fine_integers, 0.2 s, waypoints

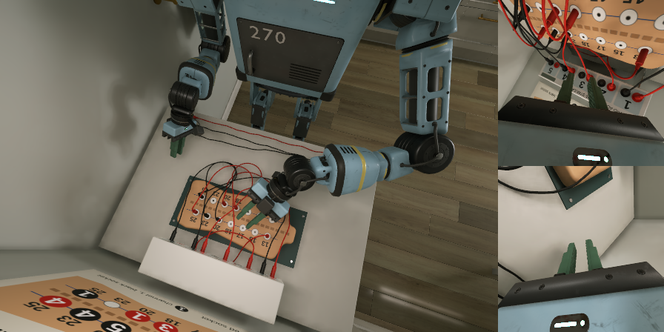R 366 -289 75, 63 -13 -76, 74 -17 65, 19. L 517 20 142, 68 -49 -55, 41 87 -26, 27. Base. Camera 580 85 836, -30 -14 -94, -31 95 -5
36595,-28883,7514,19806,15824,5921,1944,51696,1964,14183,3345,21805,-5411,2676,0,0,0

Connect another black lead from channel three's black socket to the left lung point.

31066,-33074,5759,18181,16918,-228,2043,43927,9038,11716,1876,19705,-5140,2676,-33,-7,-2
